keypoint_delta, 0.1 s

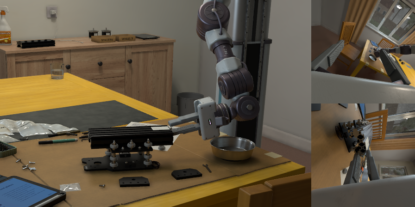R 50 433 1371, -95 23 -22, -20 -97 -15, 17. L 779 162 1497, -71 7 -70, -69 -23 68, 104. Camera 521, 1 26 97, 100 -3 0

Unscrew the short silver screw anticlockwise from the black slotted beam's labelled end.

R499500500503498484497503517 L500500500
